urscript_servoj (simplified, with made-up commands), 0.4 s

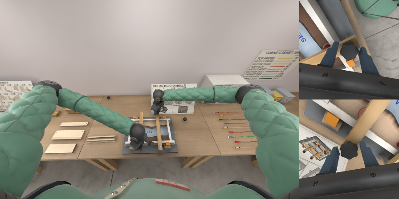R joints 72 35 -100 107 -111 75 29, 672 -68 117, 0 0 -100, -73 68 -1, 46. L joints 76 34 -120 136 53 -74 -18, 389 66 117, 0 0 -100, -78 62 0, 46. Torso joints 931. Base. Head 0 46. Camera 147 0 830, 69 0 -72, 0 -100 0
right: servoj([1.2584, 0.6128, -1.7497, 1.8666, -1.9453, 1.3122, 0.5027])
right: rq_move(149)
left: servoj([1.3282, 0.5943, -2.1030, 2.3741, 0.9228, -1.2891, -0.3086])
left: rq_move(149)
set_torso([0.931])
set_base([0.000, 0.000, 0.0000])
set_head([-0.0011, 0.7989])

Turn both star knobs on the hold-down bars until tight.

right: servoj([1.3367, 0.5983, -1.8512, 1.8655, -1.9041, 1.2387, -0.4094])
left: servoj([1.1507, 0.6611, -1.9235, 2.3703, 0.8863, -1.4207, 0.4960])
set_torso([0.932])
set_base([0.000, 0.000, -0.0005])
set_head([-0.0002, 0.7964])
